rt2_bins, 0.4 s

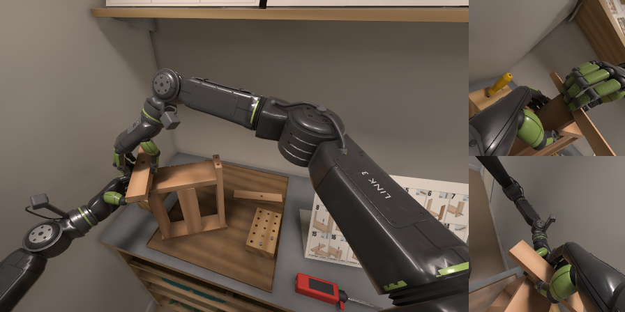R 504 131 316, 0 4 -100, -15 99 4, 34, tips 19 22 124, 19 72 125, 3 70 125, -13 68 121, -28 66 109. L 514 139 253, 0 -100 0, -100 0 0, 53, tips 15 -14 124, 21 -82 125, 4 -82 125, -12 -83 122, -27 -77 109. Base. Head -13 38. Camera 108 -17 640, 77 -18 -61, -22 -98 0

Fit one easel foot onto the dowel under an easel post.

0 128 128 128 128 128 128 111 127 107 131 128 144 129 128 142 129 128 138 128 128 140 128 128 128 128 128 128 128 153 128 128 128 128 128 128 128 128 128 128 128 128 128 128 128 128 128 128 128 128
